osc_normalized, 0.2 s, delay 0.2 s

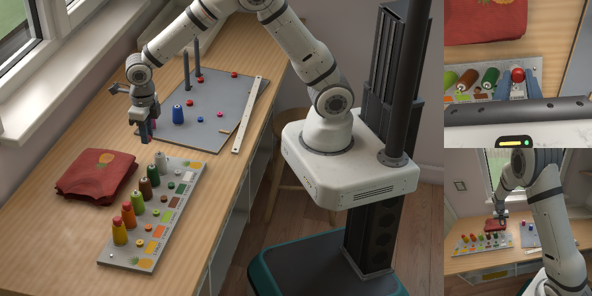R 579 -116 129, 0 -1 -100, -57 -82 1, 23. Base. Camera 820 1350 1176, -24 -76 -60, -95 32 -2

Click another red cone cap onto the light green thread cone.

[0.114, 0.269, 0.010, 0.000, 0.000, 0.000, 0.67, 0.000, 0.000, 0.000]
